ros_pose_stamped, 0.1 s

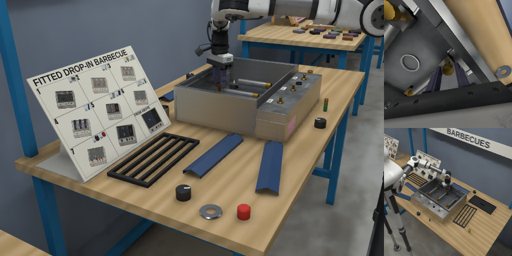R 762 -156 81, -1 1 -100, 88 -48 -1, 32. Base. Camera 149 1122 543, 46 -79 -42, -87 -49 -2
pose: {position: {x: 0.7618, y: -0.1562, z: 0.0814}, orientation: {x: -0.860, y: -0.510, z: 0.002, w: 0.004}}
gripper: {position: 0.0315}
base: {forward: 0.0000, left: 0.0000, turn_left: 0.000}

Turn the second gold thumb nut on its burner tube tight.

pose: {position: {x: 0.7620, y: -0.1562, z: 0.0809}, orientation: {x: -0.776, y: -0.630, z: 0.003, w: 0.003}}
base: {forward: -0.0002, left: 0.0001, turn_left: 0.000}
